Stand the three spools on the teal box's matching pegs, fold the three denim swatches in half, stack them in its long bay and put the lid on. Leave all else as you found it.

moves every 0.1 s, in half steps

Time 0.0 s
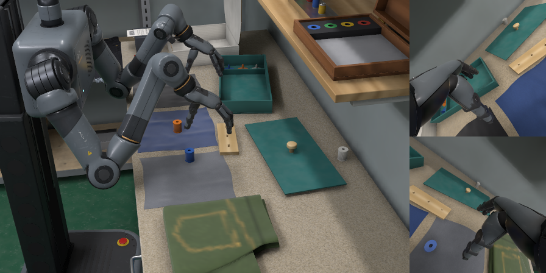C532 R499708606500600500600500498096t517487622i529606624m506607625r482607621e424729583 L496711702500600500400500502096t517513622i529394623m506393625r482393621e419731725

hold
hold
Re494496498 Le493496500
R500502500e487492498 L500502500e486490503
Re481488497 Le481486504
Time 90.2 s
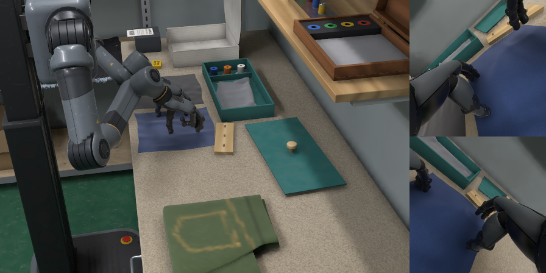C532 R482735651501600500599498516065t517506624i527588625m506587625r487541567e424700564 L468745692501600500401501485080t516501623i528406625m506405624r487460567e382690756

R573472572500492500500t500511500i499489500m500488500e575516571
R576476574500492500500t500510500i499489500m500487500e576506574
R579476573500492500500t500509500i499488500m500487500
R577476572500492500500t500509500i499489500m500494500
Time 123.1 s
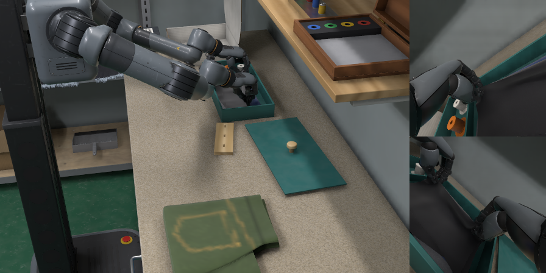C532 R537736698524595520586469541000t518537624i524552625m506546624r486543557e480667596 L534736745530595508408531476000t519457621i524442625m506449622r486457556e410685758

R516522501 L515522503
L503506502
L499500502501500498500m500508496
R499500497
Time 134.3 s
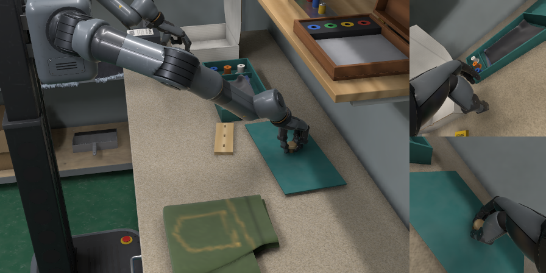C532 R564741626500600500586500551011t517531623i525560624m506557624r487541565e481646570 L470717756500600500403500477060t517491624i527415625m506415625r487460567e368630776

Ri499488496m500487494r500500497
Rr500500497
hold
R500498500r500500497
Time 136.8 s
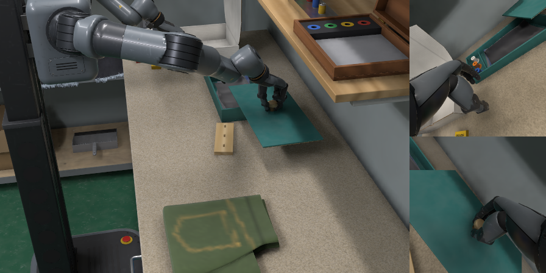C532 R551720656502600499587499550010t517532623i525560624m506557624r486543556e485637575 L470717756500600500403500477060t517491624i527415625m506415625r487460567e368630776

R458496597499500497500e518516560
R461498596499502497500e517516566
R463496596e512516565
R464496598e509516573
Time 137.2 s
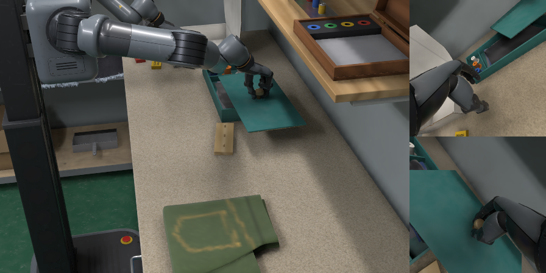C532 R541720680503600498587498549010t517532623i525560624m506557624r486543556e488641588 L470717756500600500403500477060t517491624i527415625m506415625r487460567e368630776

R464496598499502497500e504514577
R467496598e499512581
R470496600e495512588
R471496598e490512592
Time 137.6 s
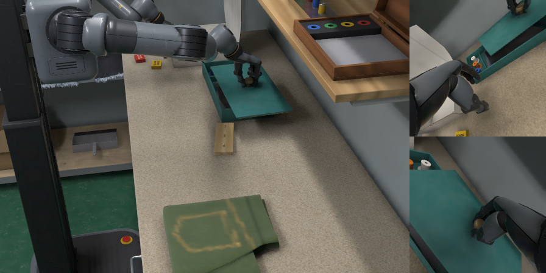C532 R535720699504600497588498548010t517532623i525560624m506557624r486543556e488644607 L470717756500600500403500477060t517491624i527415625m506415625r487460567e368630776

R471496598501502498500e481514591
R473494599e474514598
R475496593e467512593
R477498583e463512586
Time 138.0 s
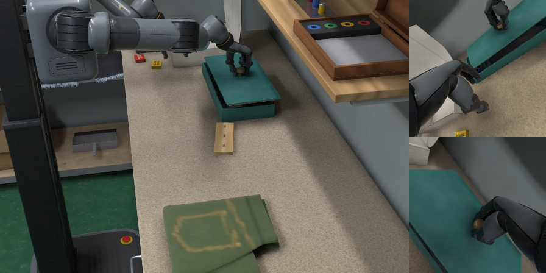C532 R528720723504600497588498547010t517532623i525560624m506557624r486543556e482647628 L470717756500600500403500477060t517491624i527415625m506415625r487460567e368630776

R483508558501502498500
R491518528
R497512508
R500502500
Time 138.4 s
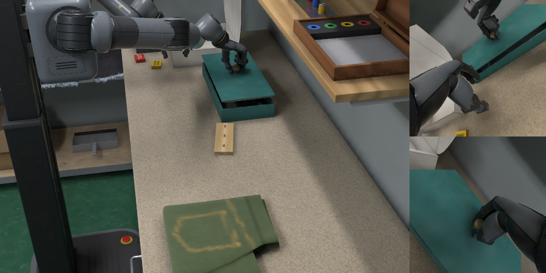C532 R526723732504600497589498546010t517532623i525560624m506557624r486543556e476650637 L470717756500600500403500477060t517491624i527415625m506415625r487460567e368630776

hold
hold
hold
hold
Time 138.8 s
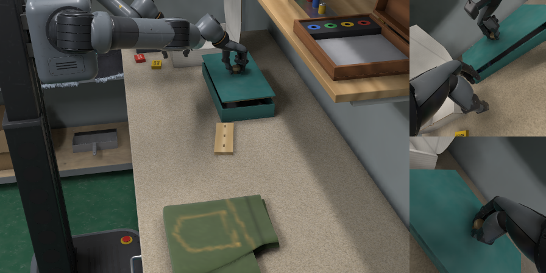C532 R526723731504600497589498546010t517532623i525560624m506557624r486543556e476650637 L470717756500600500403500477060t517491624i527415625m506415625r487460567e368630776

hold
R499498497
hold
hold
hold
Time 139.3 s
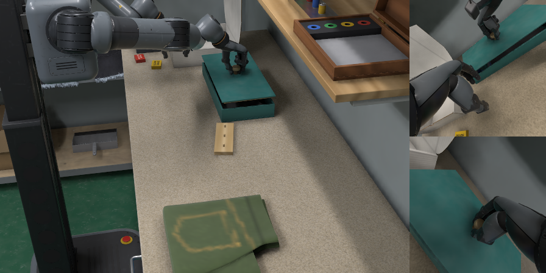C532 R526723731504600497589498546010t517532623i525560624m506557624r486543556e476650637 L470717756500600500403500477060t517491624i527415625m506415625r487460567e368630776

R500506500
R500516500
R499520502499502497500
R498520503
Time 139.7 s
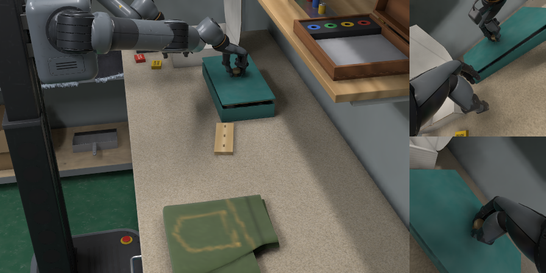C532 R526726731504600497589497546010t517532623i525560624m506557624r486543556e475653638 L470717756500600500403500477060t517491624i527415625m506415625r487460567e368630776

R499518502
R500514500
R498512499
R498512499
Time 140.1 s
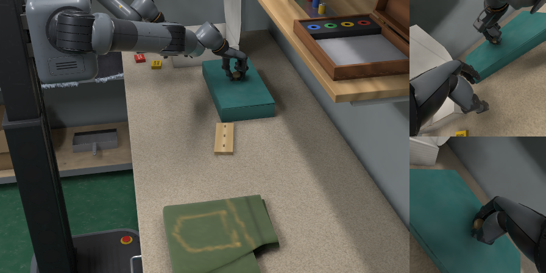C532 R526730732505600497589497545010t517532622i525560624m506557625r486543556e473655640 L470717756500600500403500477060t517491624i527415625m506415625r487460567e368630776

Rt501521493m500486493
hold
hold
R500508500t501516495i499490497m500490495
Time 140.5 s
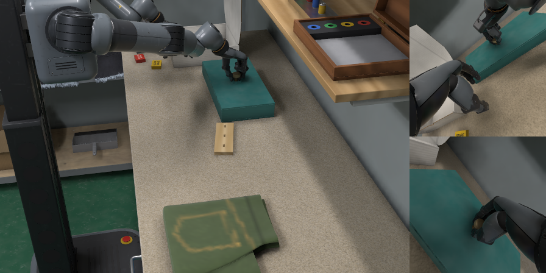C532 R526730732505600497589497545010t517532622i525560624m506557625r486543556e472655640 L470717756500600500403500477060t517491624i527415625m506415625r487460567e368630776

Rt500505498i500497499m500496498
R500506500t500499500i500501500m500501500
R500504500t500499500m500502500
Rt500498500i500502500m500502500
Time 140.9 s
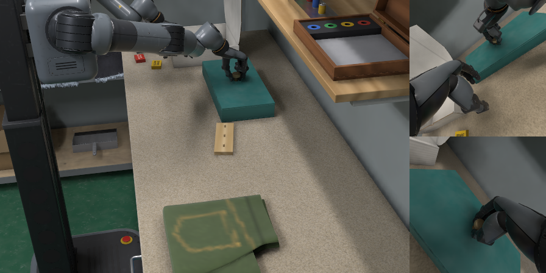C532 R526731732505600497589497545012t517531622i525561624m506559625r486543556e472655640 L470717756500600500403500477060t517491624i527415625m506415625r487460567e368630776

R498500499t500497500i500503500m500502500
R498488499502502501500t500493501i501507501m500507500r500499502
R499470497502502504500t500485501i501513500m500514499r500499505 L500500500
R497446493504500505500t500480501i502518500m500522498r500498507e530462472
